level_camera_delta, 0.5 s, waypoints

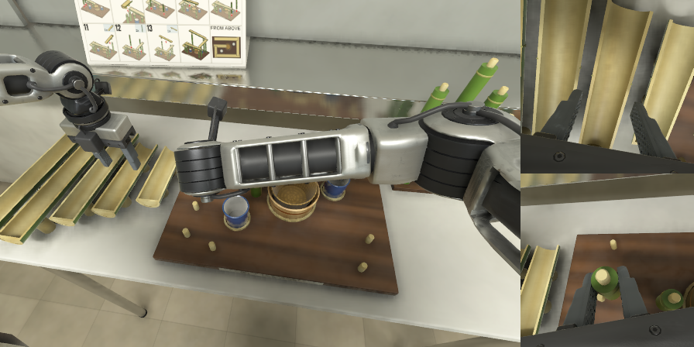R -87 389 352, -7 70 71, 99 0 11, 25. L -310 427 373, 0 100 0, 99 0 -14, 58. Base. Head 8 52. Camera 513, 0 78 62, 100 0 0

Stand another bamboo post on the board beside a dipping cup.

R472545500500499500475 L500500500 E500500
